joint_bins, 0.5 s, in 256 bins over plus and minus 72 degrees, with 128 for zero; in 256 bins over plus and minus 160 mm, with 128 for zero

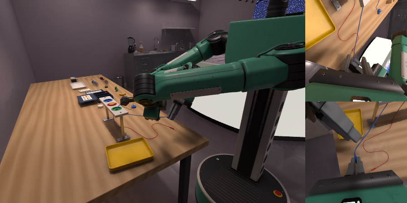R joints 51 38 -64 124 34 -103 80, 542 -163 114, 48 -11 -87, -20 -98 1, 6. L joints 84 -9 -97 38 -44 89 -11, 606 -175 152, -58 -42 -70, -56 -41 72, 35. Torso joints 641. Camera 981 258 432, -58 -72 -37, -77 63 -3

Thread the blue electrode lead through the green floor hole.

128 128 128 128 128 128 128 1 122 127 126 134 125 120 130 65 128
